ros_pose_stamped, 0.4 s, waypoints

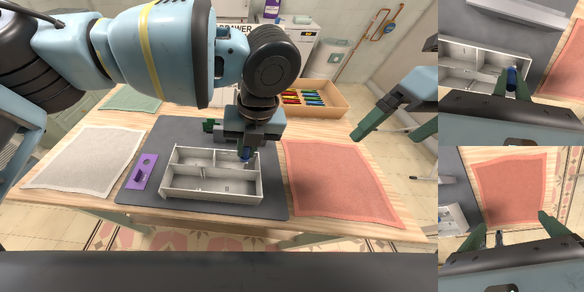R 403 -334 192, 0 1 -100, 0 -100 -1, 110. L 421 -66 112, 1 -1 -100, -10 -100 1, 17. Base. Head 0 52. Camera 206 0 404, 62 0 -78, 0 -100 0
right_pose: {position: {x: 0.4029, y: -0.3335, z: 0.1923}, orientation: {x: -1.000, y: 0.000, z: -0.002, w: 0.003}}
right_gripper: {position: 0.1100}
left_pose: {position: {x: 0.4206, y: -0.0657, z: 0.1120}, orientation: {x: 0.999, y: -0.049, z: 0.006, w: 0.004}}
left_gripper: {position: 0.0172}
base: {forward: 0.0000, left: 0.0000, turn_left: 0.000}
head: {pan: 0.004, tilt: 0.901}

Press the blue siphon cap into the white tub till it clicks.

right_pose: {position: {x: 0.4030, y: -0.3330, z: 0.1923}, orientation: {x: -1.000, y: 0.000, z: -0.002, w: 0.003}}
left_pose: {position: {x: 0.4165, y: -0.0708, z: 0.1061}, orientation: {x: 0.999, y: -0.049, z: 0.005, w: 0.006}}
left_gripper: {position: 0.0000}
base: {forward: 0.0000, left: 0.0002, turn_left: 0.000}
